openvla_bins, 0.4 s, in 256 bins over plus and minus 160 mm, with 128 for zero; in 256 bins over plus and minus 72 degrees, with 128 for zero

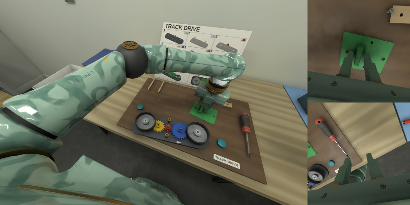R 436 83 233, 0 63 78, 75 51 -41, 35. L 227 24 478, 1 63 78, 84 42 -34, 25. Base. Camera 424, 0 -63 -78

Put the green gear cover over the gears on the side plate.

128 128 128 128 128 128 81 128 130 131 128 128 128 59 128 128 128
